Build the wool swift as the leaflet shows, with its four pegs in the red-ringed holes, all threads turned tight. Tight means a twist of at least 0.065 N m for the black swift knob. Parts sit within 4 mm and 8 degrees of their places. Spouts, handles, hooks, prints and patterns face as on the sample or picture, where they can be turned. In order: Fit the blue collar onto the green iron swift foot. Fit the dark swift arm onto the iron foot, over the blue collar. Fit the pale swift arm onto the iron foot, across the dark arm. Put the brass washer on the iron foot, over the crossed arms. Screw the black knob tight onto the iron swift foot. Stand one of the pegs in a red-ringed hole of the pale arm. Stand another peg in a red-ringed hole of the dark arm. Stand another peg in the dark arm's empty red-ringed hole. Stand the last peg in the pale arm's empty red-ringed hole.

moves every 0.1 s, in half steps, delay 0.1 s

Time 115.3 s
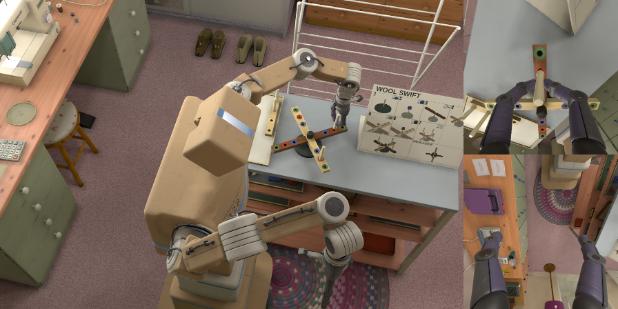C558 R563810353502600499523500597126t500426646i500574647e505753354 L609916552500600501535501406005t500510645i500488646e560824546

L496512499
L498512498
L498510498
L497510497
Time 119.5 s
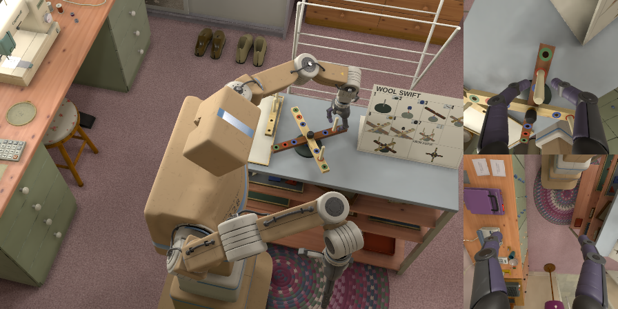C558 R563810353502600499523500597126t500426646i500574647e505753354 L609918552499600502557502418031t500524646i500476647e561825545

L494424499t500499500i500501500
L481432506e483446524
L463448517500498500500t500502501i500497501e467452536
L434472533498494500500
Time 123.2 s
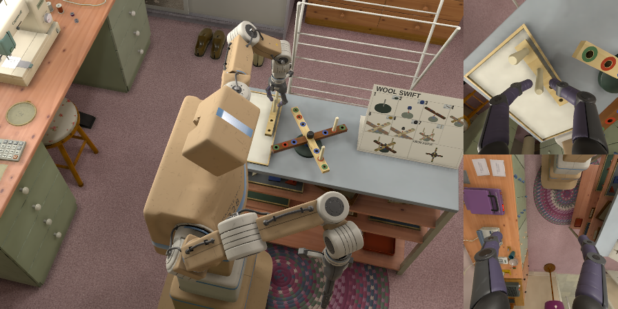C558 R563810353502600499523500597126t500426646i500574647e506754355 L549928587499600500570500429027t500522646i500478646e512820574

L498528498
L498516498
hold
L498502498
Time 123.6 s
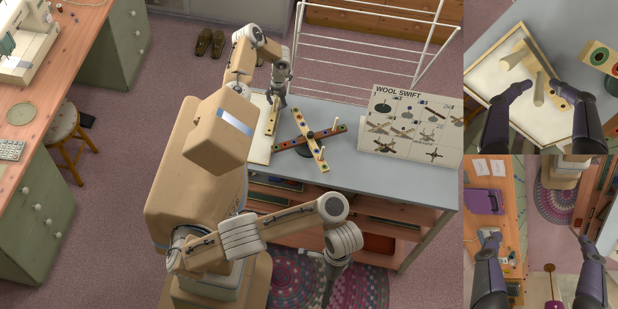C558 R562810353502600499523500597126t500426646i500574647e506754355 L549932587500600500570500429027t500522646i500478646e515821573

Lt500495500i500504500
hold
Lt500495500i500504500
Lt500495500i500504500
Lt500495500i500504500
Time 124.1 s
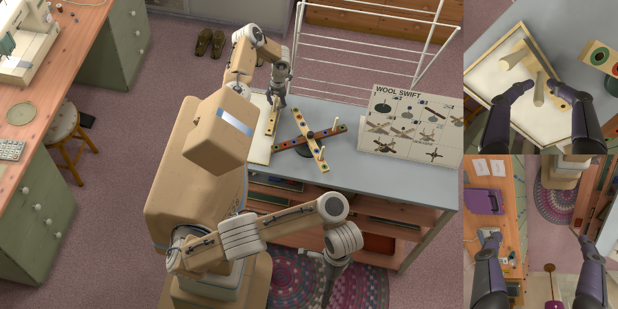C558 R562810353502600499523500597126t500426646i500574647e506754355 L549932587500600500570500429019t500518646i500482646e515821573

Lt500495500i500504500
Lt500495500i500504500
Lt500499500i500501500
Lt500489495i500517493
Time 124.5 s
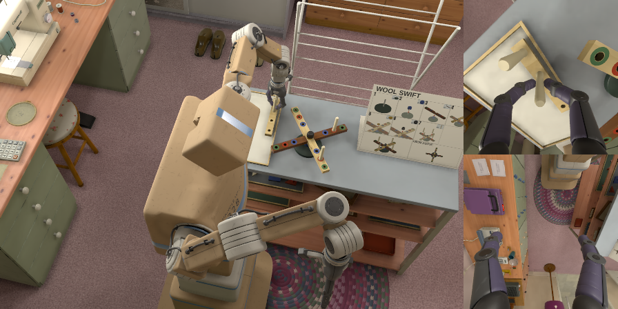C558 R562810353502600499523500597126t500426646i500574647e506754355 L549932587500600500570500429011t500513646i500485647e515821573

Lt500479488i500533481
L498498498t500471482i500542471
L498482498
L497464497t500472483
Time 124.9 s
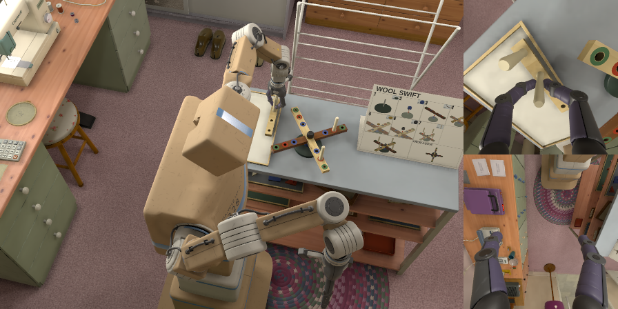C558 R563810353502600499523500597126t500426646i500574647e506754355 L549931587500600500570500429006t500510645i500487646e513820573

L501448477
L504440456500504500500i500541472
L507446433500514500500
L511454411500522500500
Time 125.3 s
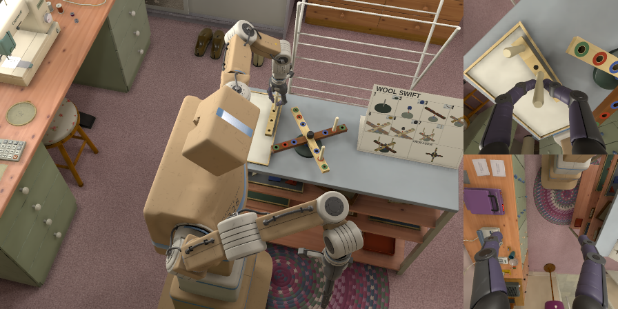C558 R562810353502600499523500597126t500426646i500574647e506754355 L550920581500600500569500427006t500510645i500487646e506818574

L513466401498528500500
L513474395498530502500
L512478397498528502500
L512480397500528500500
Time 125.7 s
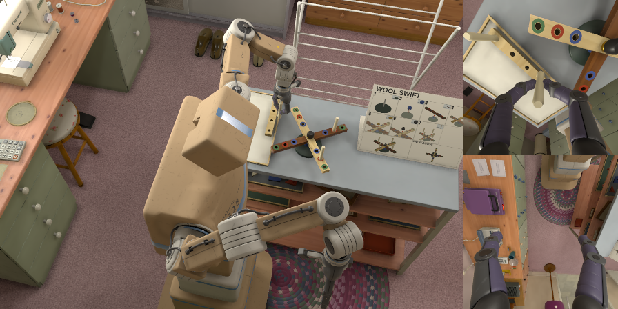C558 R563810353502600499523500597126t500426646i500574647e506754355 L553913561500600501553501415006t500510645i500487646e510817574

L512482397500528500500
L511488401498526500500
L511504420498518500500
L507518439498510500500
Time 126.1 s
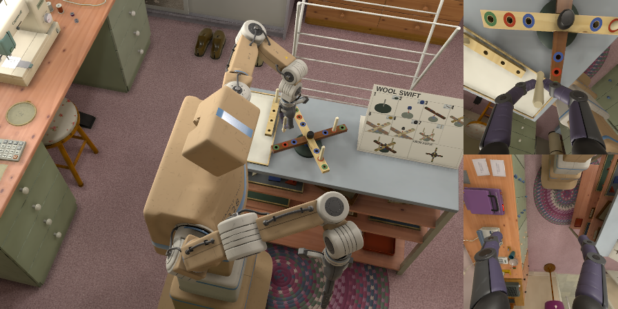C558 R563810353502600499523500597126t500426646i500574647e506754355 L556910540500600500536500407006t500510645i500487646e522819572

L502528465
L499530486500502500500
L497520497
hold
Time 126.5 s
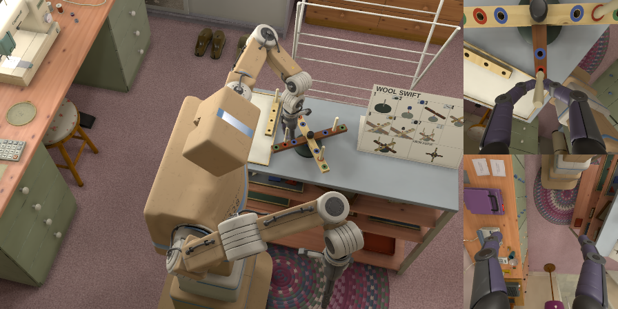C558 R563810353502600499523500597126t500426646i500574647e506753355 L557915534500600500533501406006t500510645i500487646e528821570

L498502498
hold
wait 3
L498502498
L499506496502500502500
